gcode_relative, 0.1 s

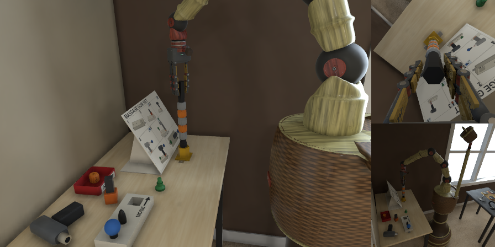R 552 -333 1092, 0 1 -100, 73 69 0, 43. Base. Camera 340 821 1370, 16 -92 -35, -99 -15 -4

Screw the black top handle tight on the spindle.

G91 G1 X0.0 Y0.0 Z0.0 A0.1 B0.0 C10.9 S43.5
